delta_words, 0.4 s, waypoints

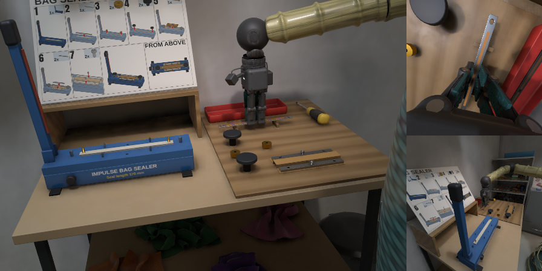R 120 394 1017, 0 100 0, -17 0 99, 13. Base. Camera 435, -3 40 92, 100 7 0

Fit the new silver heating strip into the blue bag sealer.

R left 62 up 81 near 57 tipaway 0 close 13 B500500500
